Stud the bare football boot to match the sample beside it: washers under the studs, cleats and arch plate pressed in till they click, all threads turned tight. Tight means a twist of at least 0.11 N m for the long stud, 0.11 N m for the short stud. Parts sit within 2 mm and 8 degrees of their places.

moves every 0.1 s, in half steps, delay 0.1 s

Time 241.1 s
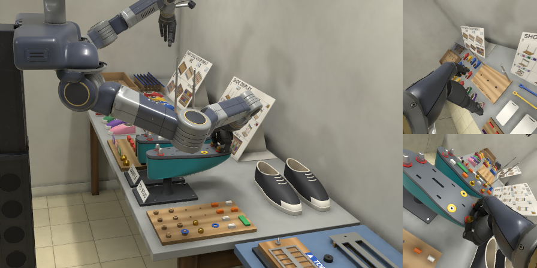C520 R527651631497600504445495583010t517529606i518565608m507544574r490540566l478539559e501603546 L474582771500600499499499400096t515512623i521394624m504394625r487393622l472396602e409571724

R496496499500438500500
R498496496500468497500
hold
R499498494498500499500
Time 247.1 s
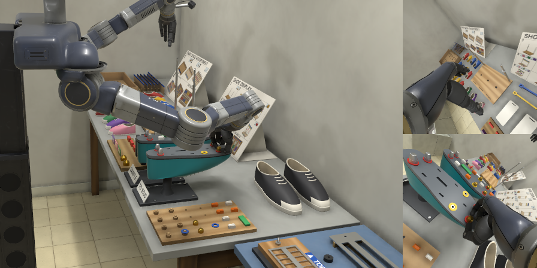C520 R527651631497600504439495579010t517529606i518565608m506544574r490540566l478539560e501603546 L474582771500600500499499400096t515512623i521394624m504394625r487393622l472396602e409571724

R496496499500440500500e500462593
R497496498498468499500
R499496494500490497500
hold
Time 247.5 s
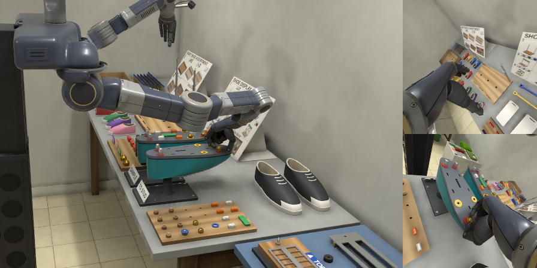C520 R526651632495600503414494551010t517529606i518565608m506544574r490540566l478539560e501597564 L474583771500600499499499400096t515512623i521394624m504394625r487393622l472396602e409571724

hold
R498500499
Rt500501500i500498500
Rt500505500i500494500
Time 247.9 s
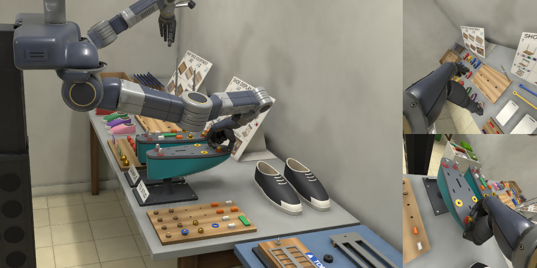C520 R526651631495600503414495551010t517529606i518565608m506544574r490540566l478539560e501597564 L474582771500600499499499400096t515512623i521394624m504394625r487393622l472396602e409571724

R497500498500502500500
R498500496500504500500t501501500i501494499
R497500498500506500500t500499499i500499499
R497500498500510500500t501502498i501496497m500500499r500500499l501500499
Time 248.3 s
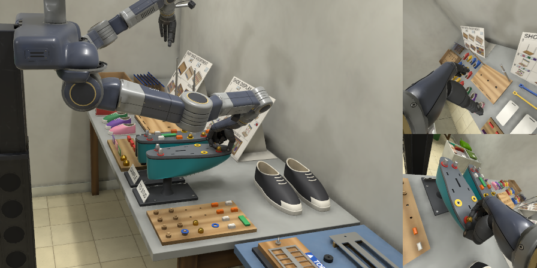C520 R526651632495600503415495553006t517531607i518561609m506544574r490540566l478539560e501597564 L474582771500600499499499400096t515512623i521394624m504394625r487393622l472396602e409571724

R498500496500516500500t501507497i501493496m500500497r500500497l501500497
R499500494500532500500t501509496i501492496
R498498496500554500500m500500497r500500497l501500497
R499500494501578498500t501509496i501491496m500500497r500500497l501501497e495524400
